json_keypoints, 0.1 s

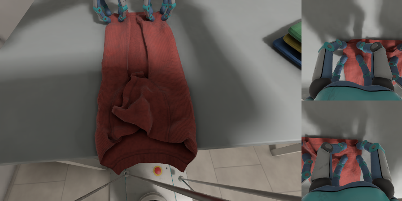R 557 -86 16, 0 -1 -100, -73 -69 1, 33, tips 0 -23 123, 23 0 123, 0 23 123, -23 0 123. L 567 39 16, 4 -1 -100, 67 -74 3, 34, tips 0 23 123, 24 0 123, 0 -24 123, -23 0 123. Base. Head -8 60. Camera 142 -9 237, 49 -7 -87, -14 -99 0
{"right": {"points": [556.5, -84.6, 135.6, 576.2, -67.7, 15.5, 537.6, -104.1, 15.8], "thumb": [0.0, -23.1, 122.8], "index": [23.1, 0.0, 123.2], "middle": [0.0, 23.3, 123.2], "ring": [-23.3, 0.0, 122.9]}, "left": {"points": [562.7, 39.6, 135.9, 585.2, 18.8, 16.8, 549.0, 58.5, 15.1], "thumb": [0.0, 23.4, 123.4], "index": [24.0, 0.0, 123.4], "middle": [0.0, -23.9, 123.3], "ring": [-23.1, 0.0, 122.8]}, "base": [0.0, 0.0, 0.000], "head": [-0.138, 1.048]}

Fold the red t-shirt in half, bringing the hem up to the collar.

{"right": {"points": [557.0, -84.7, 132.9, 578.0, -66.7, 12.7, 536.8, -105.5, 13.1], "thumb": [0.0, -25.4, 123.3], "index": [23.6, 0.0, 123.4], "middle": [0.0, 24.6, 123.9], "ring": [-25.5, 0.0, 123.9]}, "left": {"points": [563.0, 39.5, 133.7, 585.5, 18.8, 14.5, 548.9, 58.9, 13.0], "thumb": [0.0, 24.4, 123.2], "index": [23.9, 0.0, 123.5], "middle": [0.0, -24.4, 123.4], "ring": [-26.1, 0.0, 124.1]}, "head": [-0.137, 1.046]}
